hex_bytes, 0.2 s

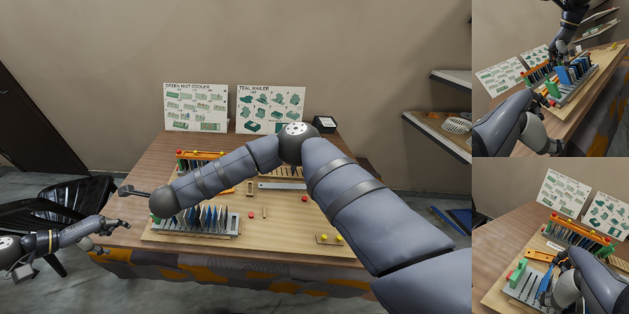R -212 506 328, -28 96 2, 8 0 100, 34, tips 15 12 124, 15 78 125, 6 44 63, -10 42 56, -22 42 51. L -378 554 239, 42 90 10, -52 32 -79, 47, tips 15 -4 124, 15 -88 126, 6 -43 74, -10 -40 66, -22 -39 59. Base. Head -10 41. Camera 1436, 0 66 75, 100 0 0

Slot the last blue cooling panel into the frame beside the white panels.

7F880780E80080D800CCA800800800800800800800800800800800800800800800800800800800800800839800800800800800800800800800800800800800800800800800800800800
